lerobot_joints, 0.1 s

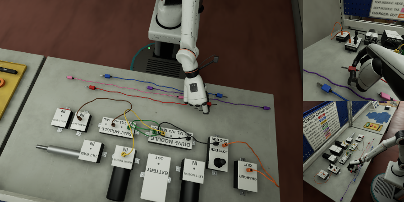R joints -18 17 130 132 23 -115, 579 276 892, 3 51 -86, 100 4 6, 3, tips 24 49 154, 28 82 157, 9 64 89, -14 60 80, -31 59 73. Torso joints 505. Base. Camera 968 47 1790, -37 -6 -93, -18 98 1
{"j1.pos": -17.5, "j2.pos": 17.2, "j3.pos": 129.9, "j4.pos": 132.4, "j5.pos": 23.2, "j6.pos": -115.2, "grip.pos": 2, "thumb_x.pos": 24.4, "thumb_y.pos": 48.6, "thumb_z.pos": 153.9, "index_x.pos": 27.5, "index_y.pos": 81.7, "index_z.pos": 156.8, "middle_x.pos": 9.3, "middle_y.pos": 63.9, "middle_z.pos": 89.4, "ring_x.pos": -14.2, "ring_y.pos": 59.6, "ring_z.pos": 80.1, "little_x.pos": -30.8, "little_y.pos": 59.0, "little_z.pos": 72.6, "t1.pos": 505.0, "forward.pos": 0.0, "left.pos": 0.0, "turn_left.pos": 0.0}

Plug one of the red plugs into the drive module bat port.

{"j1.pos": -22.7, "j2.pos": 16.0, "j3.pos": 126.3, "j4.pos": 134.5, "j5.pos": 12.4, "j6.pos": -111.4, "grip.pos": 0, "thumb_x.pos": 26.6, "thumb_y.pos": 64.8, "thumb_z.pos": 146.7, "index_x.pos": 29.1, "index_y.pos": 65.8, "index_z.pos": 148.1, "middle_x.pos": 9.3, "middle_y.pos": 63.8, "middle_z.pos": 89.4, "ring_x.pos": -14.3, "ring_y.pos": 60.7, "ring_z.pos": 79.6, "little_x.pos": -30.1, "little_y.pos": 58.7, "little_z.pos": 73.1, "t1.pos": 504.9, "forward.pos": -0.1, "left.pos": 0.0, "turn_left.pos": 0.0}
